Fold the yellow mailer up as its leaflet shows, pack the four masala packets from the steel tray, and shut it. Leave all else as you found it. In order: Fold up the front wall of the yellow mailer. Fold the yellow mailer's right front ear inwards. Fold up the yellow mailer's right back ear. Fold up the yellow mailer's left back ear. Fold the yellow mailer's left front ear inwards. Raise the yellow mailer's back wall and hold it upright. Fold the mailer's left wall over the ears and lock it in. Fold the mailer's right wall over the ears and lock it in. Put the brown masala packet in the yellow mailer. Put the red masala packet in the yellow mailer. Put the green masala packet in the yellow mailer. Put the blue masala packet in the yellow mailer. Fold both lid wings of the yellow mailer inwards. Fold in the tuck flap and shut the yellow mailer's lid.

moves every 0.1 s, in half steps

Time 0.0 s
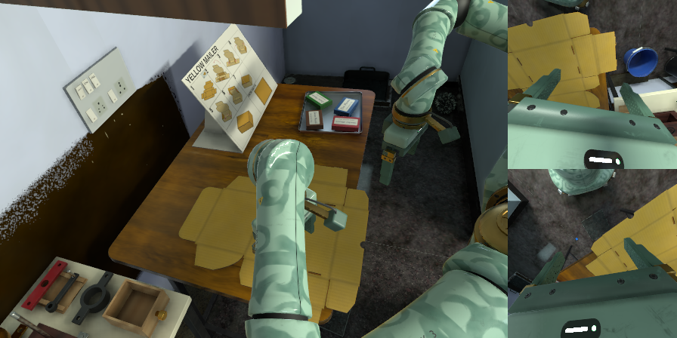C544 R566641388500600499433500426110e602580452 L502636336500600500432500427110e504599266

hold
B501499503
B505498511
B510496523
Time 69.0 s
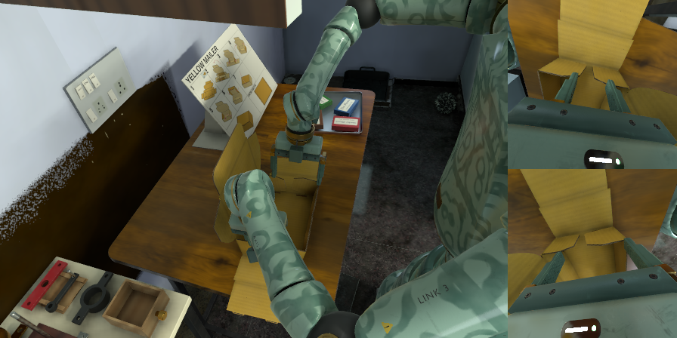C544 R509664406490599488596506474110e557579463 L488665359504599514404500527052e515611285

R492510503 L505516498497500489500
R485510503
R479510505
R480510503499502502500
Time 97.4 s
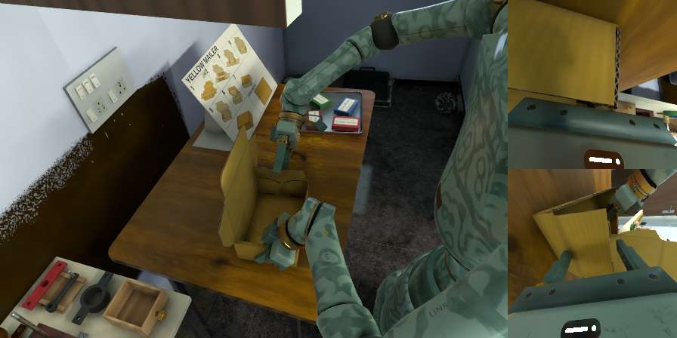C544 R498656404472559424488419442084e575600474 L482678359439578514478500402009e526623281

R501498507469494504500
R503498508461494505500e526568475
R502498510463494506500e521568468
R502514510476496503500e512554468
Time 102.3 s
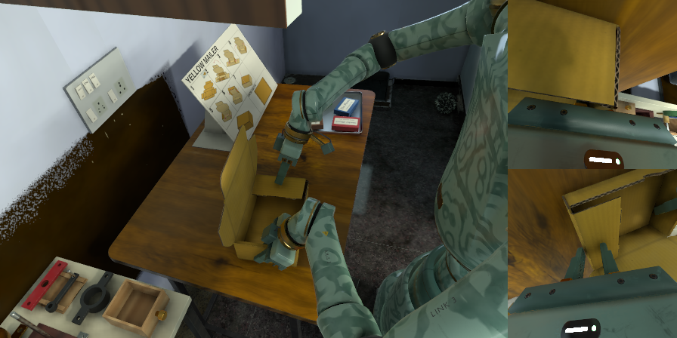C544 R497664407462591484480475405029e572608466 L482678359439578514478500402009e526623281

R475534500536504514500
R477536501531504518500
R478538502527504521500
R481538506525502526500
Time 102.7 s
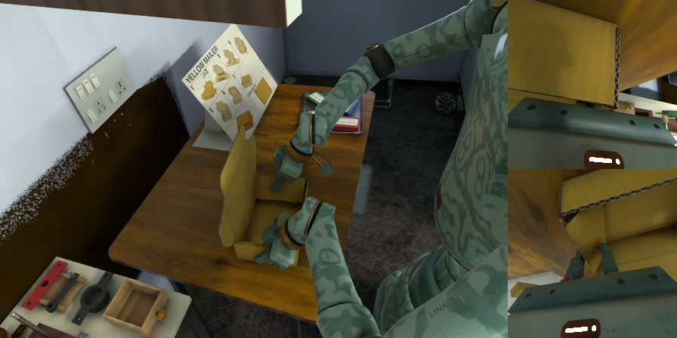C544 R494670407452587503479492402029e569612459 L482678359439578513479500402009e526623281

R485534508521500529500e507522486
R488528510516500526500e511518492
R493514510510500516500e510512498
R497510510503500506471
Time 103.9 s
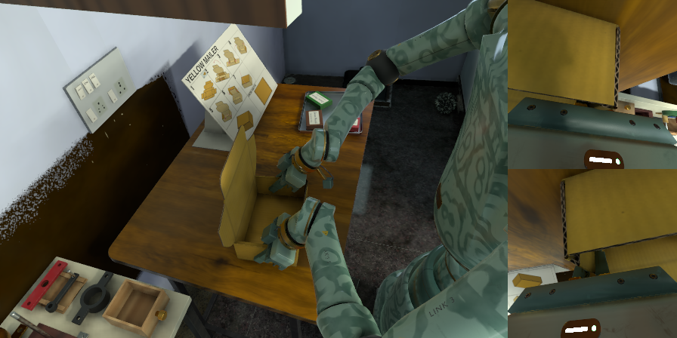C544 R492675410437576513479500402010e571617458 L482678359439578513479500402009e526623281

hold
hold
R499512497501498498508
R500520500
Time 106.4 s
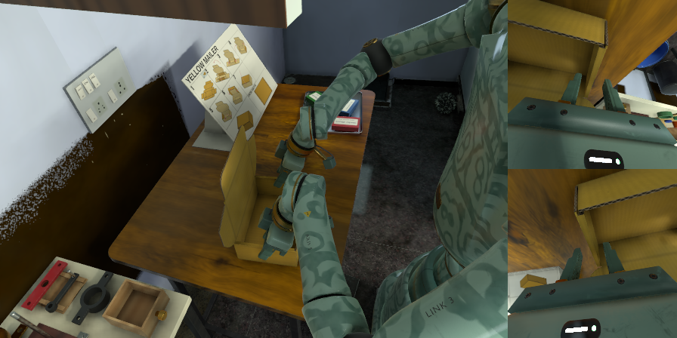C544 R497666410457590510479500402040e567609460 L487665357458590509478500402040e521617281

R513462540497478476500 L512452477498524474500
R507476560500470487500 L508460472500532482500
R501488568501464494500 L502468474501534489500
R497496571502462496500 L499470472502536492500
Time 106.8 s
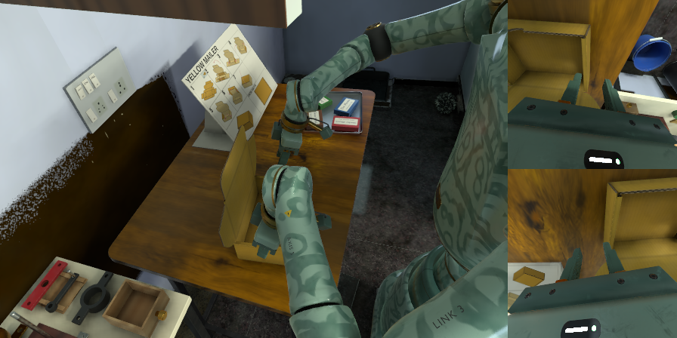C544 R499659421470595501500501400040e570603468 L489655352475596514459503409040e519610274

R496496572502462496500 L499472472503538490500
R496496572504462497500 L499472472505538491500
R496496572503462499500 L498472474504536493500
R499498572501462498500 L496472478503536495500
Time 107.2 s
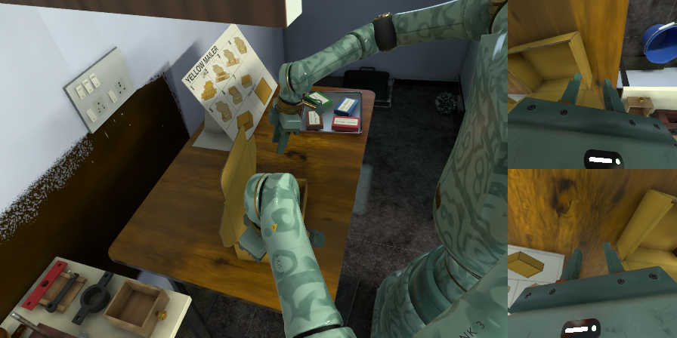C544 R497658436472596494527502404040e576600475 L489649346486596522436508424040e520605266

R504498570502460496500 L491474482504538497500
R511498566504460497500 L489476487505538498500
R516498565503460499505 L485476490506538501500
R521502563501462498500 L480476494505538503500
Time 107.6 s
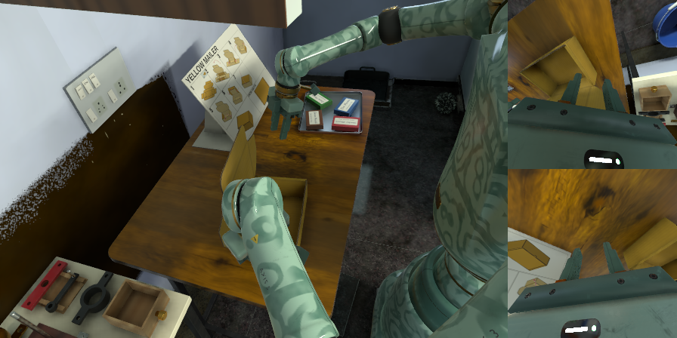C544 R499658450476596488553503415045e581598479 L486644343494596529418511444040e520602262

R527502561502462496504 L479476498507538504504
R531502557504460497500 L476480503509536505500
R538504556504460497504 L473482504510536507500
R544504554502462496500 L471480508510536507500
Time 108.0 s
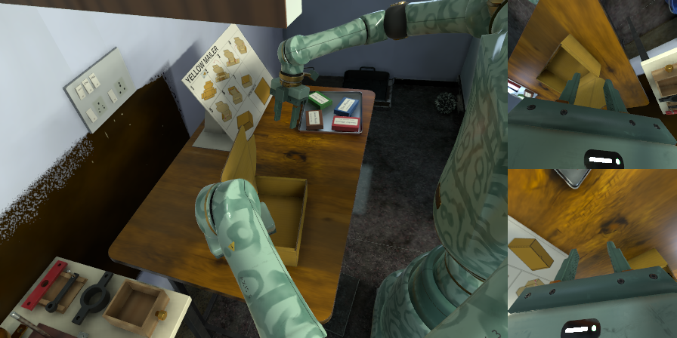C544 R505658462482597483575503434053e587597482 L481639344499594535406511469044e519601263

R547504554501462498504 L471480508509536509506
R550506551501460498500 L471480508509536509500
R553506550504460497505 L471480508510536507500
R553506550504462497500 L471480508510536507500
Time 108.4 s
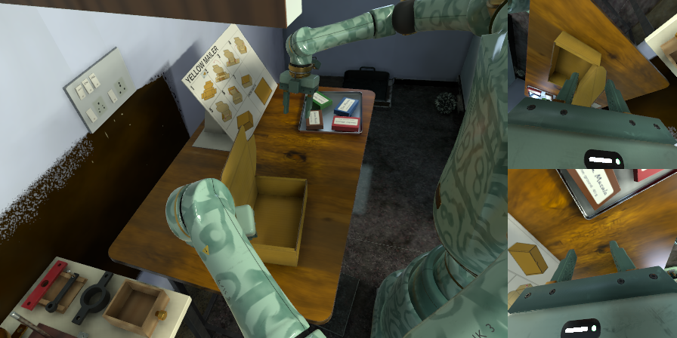C544 R514659472488597480589502454062e594596486 L476636345503591541401507492050e517601267

R553506550502462496506 L473480509510534507500
R555510551502462496500 L474482507510532507500
R552512547502462496500 L479484505508528506500
R542522540501468498500 L487490502504516505500
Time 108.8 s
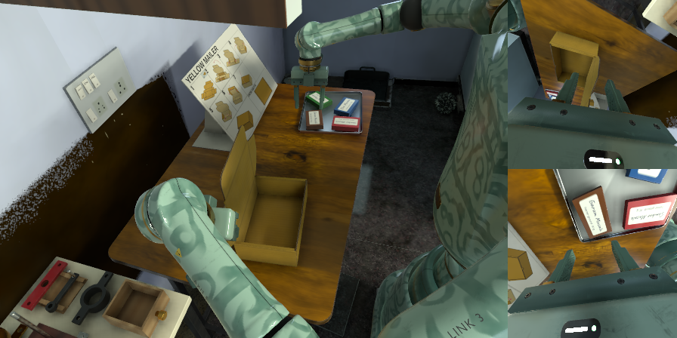C544 R526662484496598479599501484068e600595488 L469631347510588546402501519050e514600272

R532528530501476498500 L497498501501506503500
R519522516 L500500500
hold
hold
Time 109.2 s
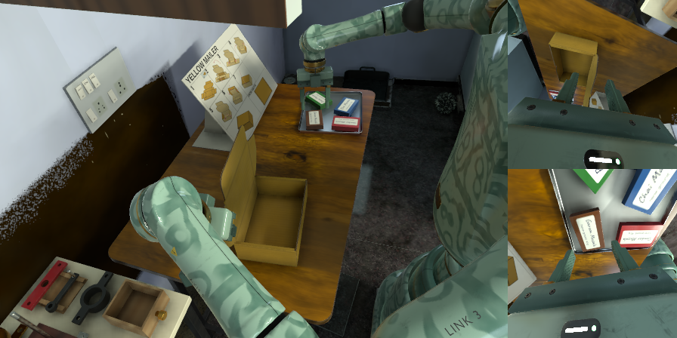C544 R530666488499598479600500495068e601596488 L469631347510588546402500522050e514600273

hold
hold
hold
R501496498 L504498497
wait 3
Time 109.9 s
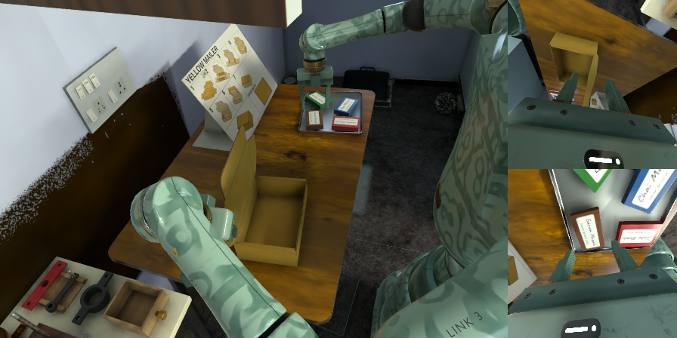C544 R530665488499598479600500494068e601596488 L469631347510588546402500522050e514600272

R499518502
R499534506 L501498498
R499544506
R499544506502500501497
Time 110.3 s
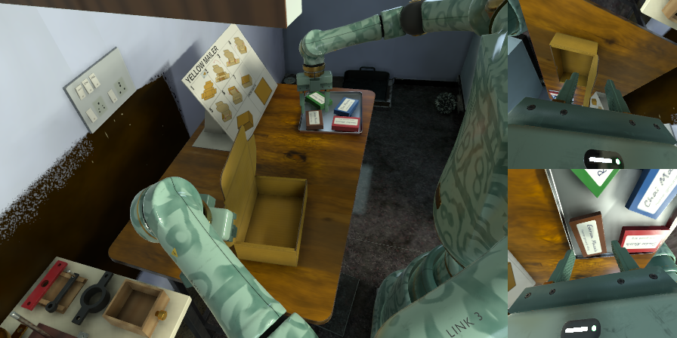C544 R530670489499598479600500494068e600599486 L469631347510588546402500522050e514600272

R499540502
R502530501500502500497
R503518499
R500506500500500500497
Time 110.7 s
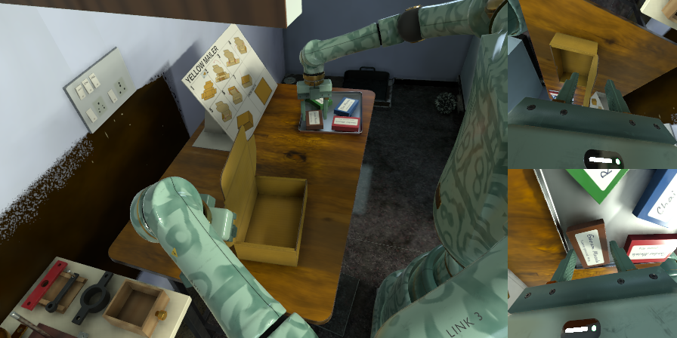C544 R530678489499598479600500494062e598602485 L469631347510588546402500522050e514600272

R500500500
R500498500502500501497
hold
R502498501500500500497
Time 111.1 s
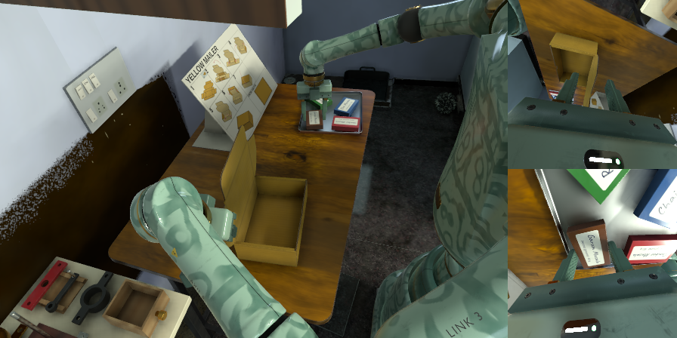C544 R530678489498598480600500494057e598602484 L469631347510588546402500522050e514600272

hold
hold
R501472498
R500442496
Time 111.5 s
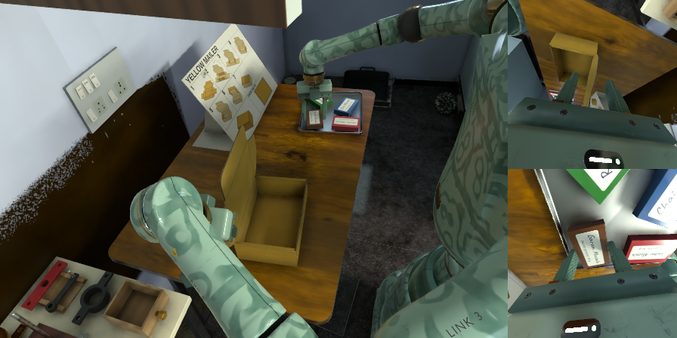C544 R530677489499598479600500494056e599601485 L469631347510588546402500522050e514600272

R495418484500506500500
R490414468500514500500
R480428442500524500500
R474452424498532499500
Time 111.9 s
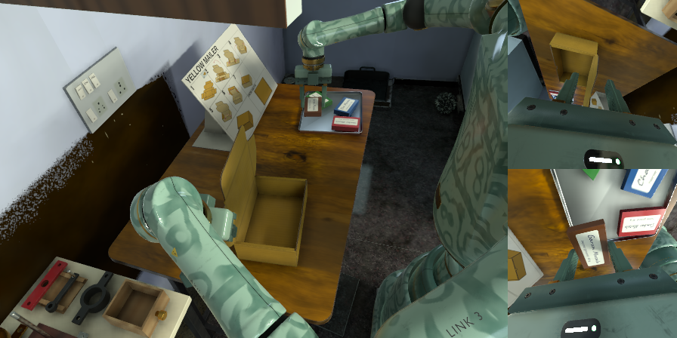C544 R528660483496598480599501484056e601594488 L469631347510588546402500522050e514600272

R470478415497536501500
R469490412499538502500e479498496
R468498409498538499500
R467498411498538499500
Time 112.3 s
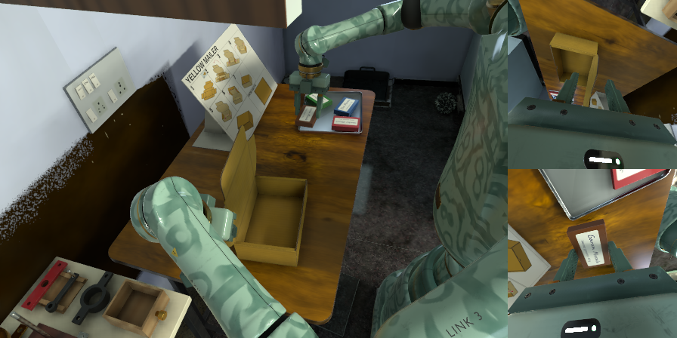C544 R522657467492598482592500462056e597594487 L469631347510588546402500522050e514600272

R469500412499538502500
R471498413499538502500
R471498413499536502500
R469498412500536500500
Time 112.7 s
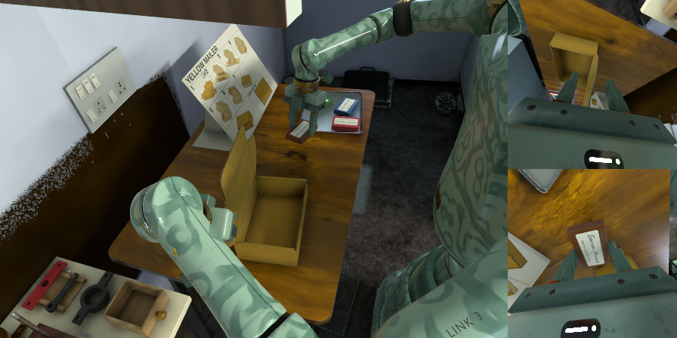C544 R515657446486598485577501436056e589597483 L469631347510588546402500522050e514600272

R470500410498538499500
R469498412497538501500
R469500412499538502500
R471498413500538500500
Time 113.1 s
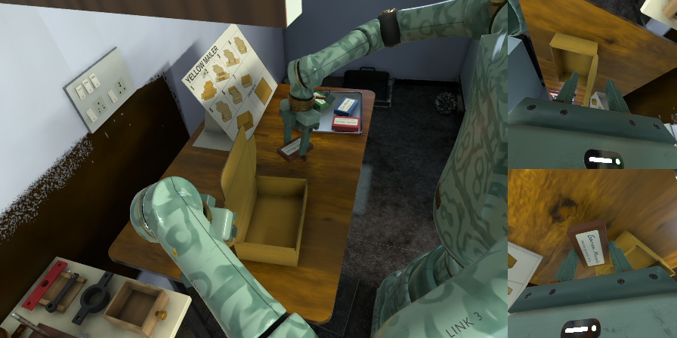C544 R509657428483598489556500417056e578599476 L469631347510588546402500522050e514600272

R471498413500538500500
R468498414500538500500
R469498412499538502500
R471498413499538502500
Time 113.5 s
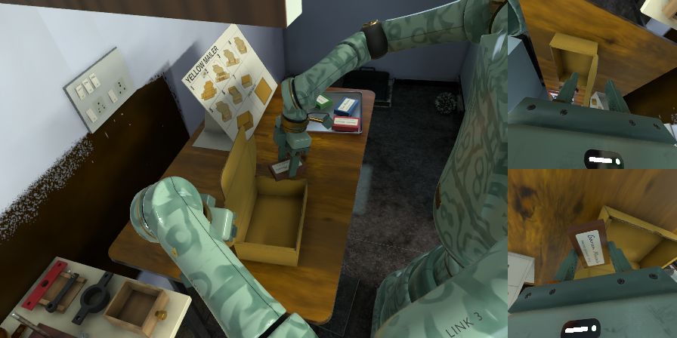C544 R502657409481598494532500405056e565601464 L469631347510588546402500522050e514600272

R469500412499538502500
R469500412500536500500
R469498412500536500500
R471498413499538502500
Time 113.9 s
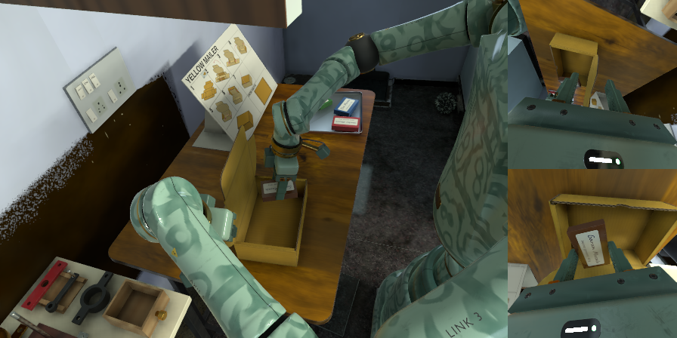C544 R496657393480598499509501400056e554600447 L469631347510588546402500522050e514600272

R471500413499538502500
R473508418499534502500
R480538442499524502500
R490568468499514502500
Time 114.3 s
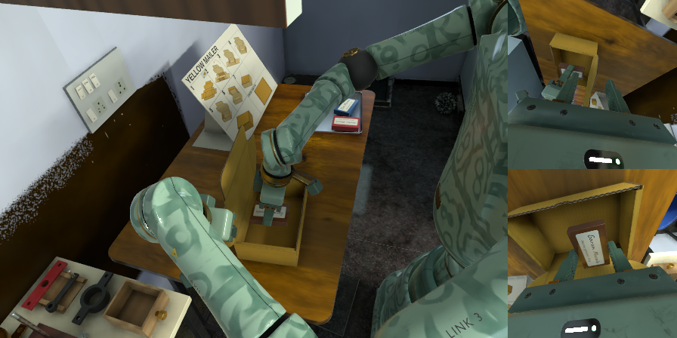C544 R490661374480598504481500402056e548601428 L469631346510588546402500522050e514600272

R497580489
R498576499
R501558503
R503540504500500500513
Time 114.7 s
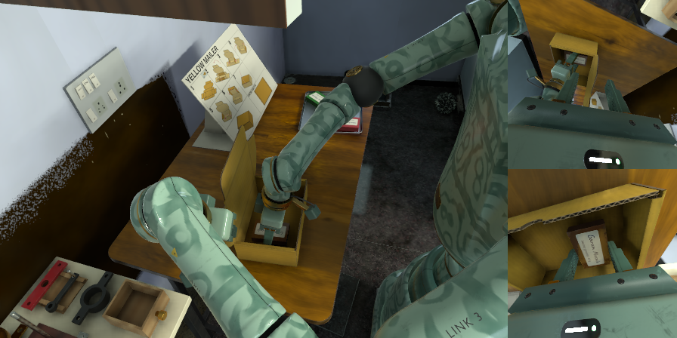C544 R490676373480598505479500402056e550607422 L469631347510588546402500522050e514600272

R502520501
hold
R502500501
hold
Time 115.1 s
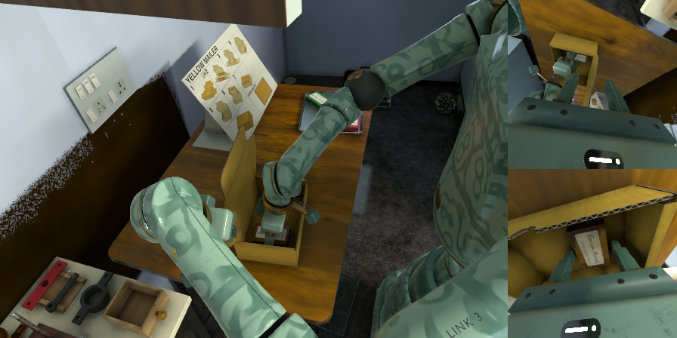C544 R490678373480598505479500402069e551609421 L469631347510588546402500522050e514600272

hold
hold
R500472500
R500442500
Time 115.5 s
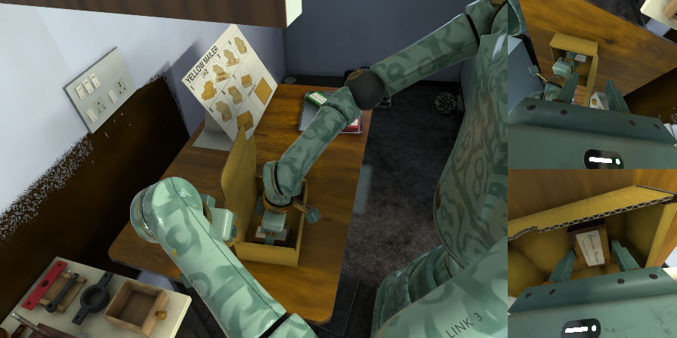C544 R490678373480598505479500402069e551608422 L469631347510588546402500522050e514600272

R502418501e484462530
R509410509
R524430537499500497500
R543460565498502495500
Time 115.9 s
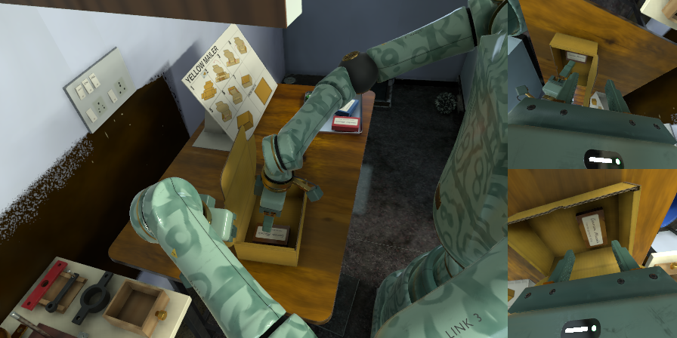C544 R492660376480598504479500402069e548601431 L469631346510588546402500522050e514600272

R553486584498502495500
R558498589498502495500
R559504590499502493500
R559504590499502493500
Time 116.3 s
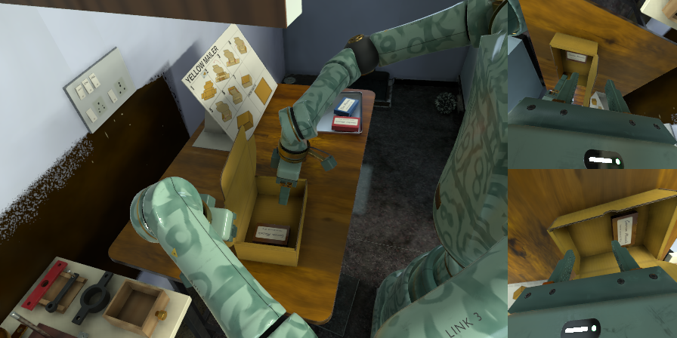C544 R503658394483598503478499403069e556601451 L469631347510588546402500522050e514600272

R559504590499502493500
R559504590499502493500
R559504590
R558504591499500493500
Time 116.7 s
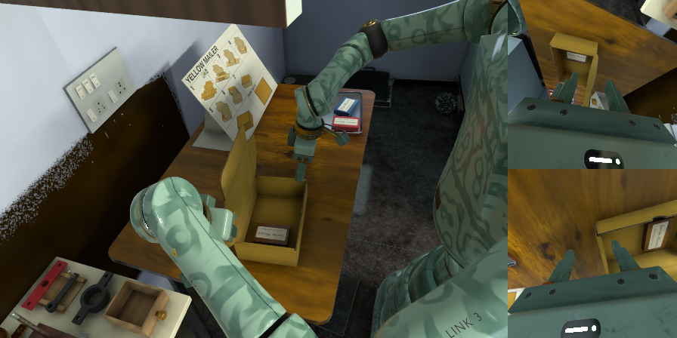C544 R514659412486599503477499403069e568600467 L469631347510588546402500522050e514600272

R559504590499502493500
R558504589499502493500
R558502589
R558502589498502495500
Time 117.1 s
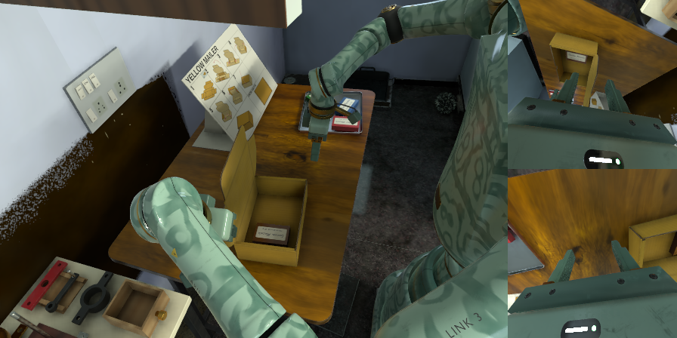C544 R526660431490599502476500403069e583597480 L469631347510588546402500522050e514600272

R559502590499502493500
R558502589499502493500
R558502589
R557502586500502496500
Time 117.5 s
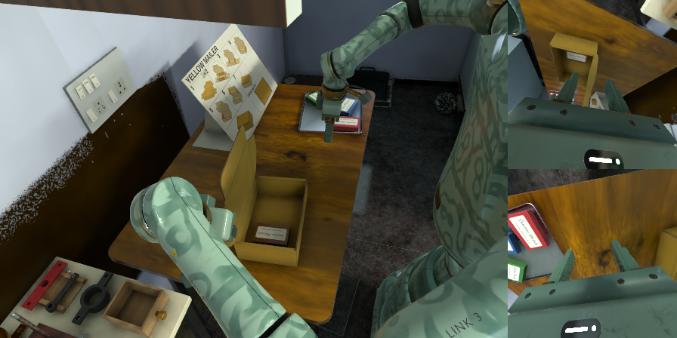C544 R538660450494600501475500403069e601592489 L469631347510588546402500522050e514600272

R556502588499502493500
R556502588
R558504589498502495500
R555508585500502496500
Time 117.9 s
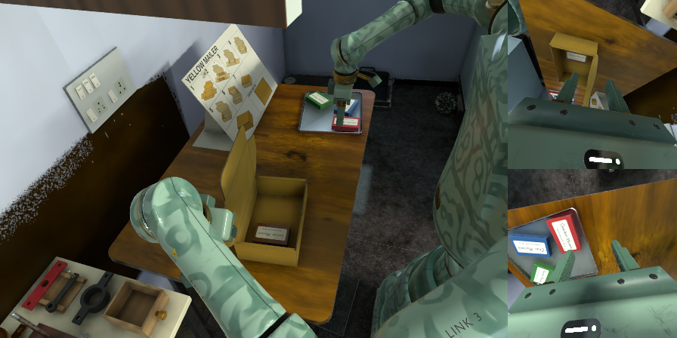C544 R549661468498600500474499404069e617586493 L469631347510588546402500522050e514600272

R541518564500500496500
R528526542 L500500500
R514520521
hold
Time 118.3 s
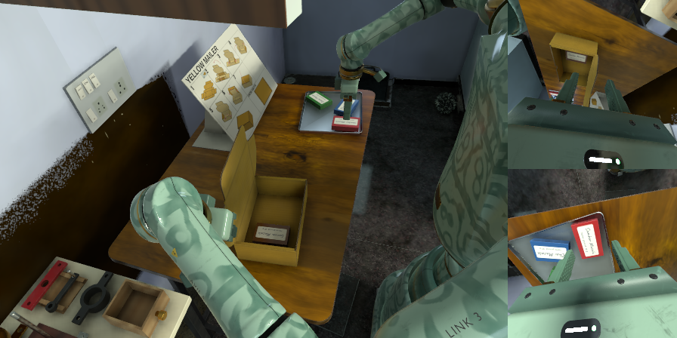C544 R555665478500600500474500404069e622584493 L469631347510588546402500522050e514600272

hold
hold
R503516504
R504534509
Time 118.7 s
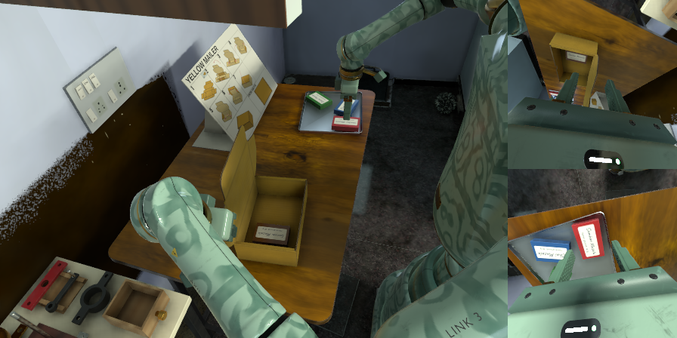C544 R556667479500600500474500404069e622585493 L469631347510588546402500522050e514600272

R504544509
R503544508500500500497
R503540504
R502534501
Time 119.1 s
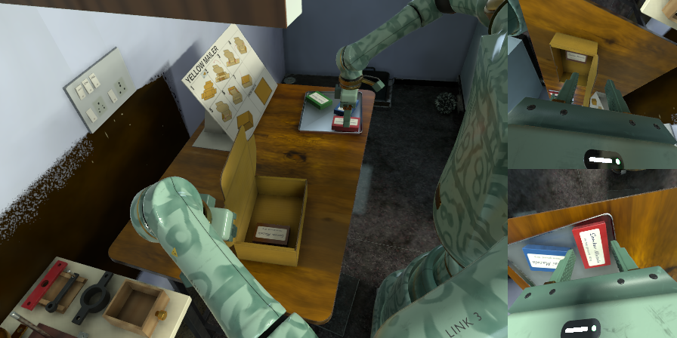C544 R556675480500600500473500404066e621588492 L469631347510588546402500522050e514600272

R500520500500500500497
hold
R503498499500500500497
R501498498
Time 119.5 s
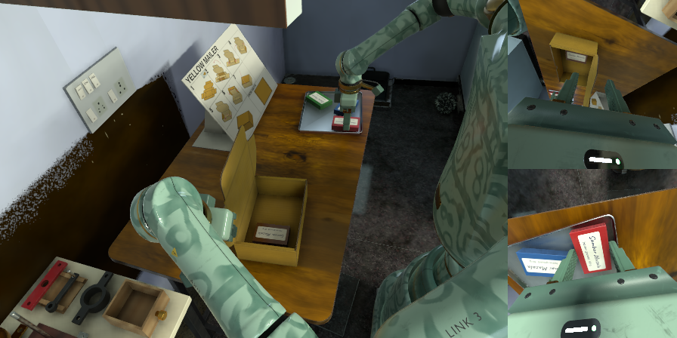C544 R556678480500600500474500404060e620589492 L469631347510588546402500522050e514600272

R500498500500500500497
hold
R500500500502500501497
hold
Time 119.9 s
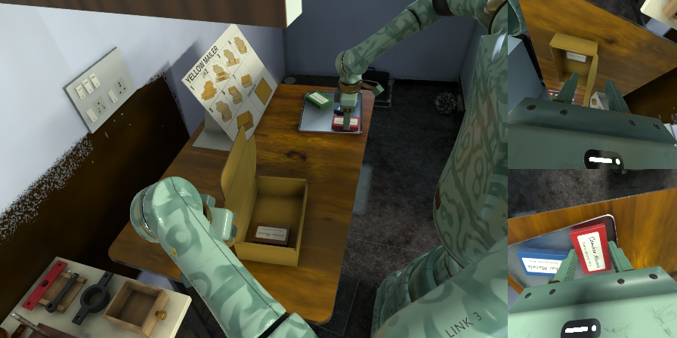C544 R556678480500600500474500404056e620589492 L469631347510588546402500522050e514600272

hold
hold
hold
R503472499
R499442497
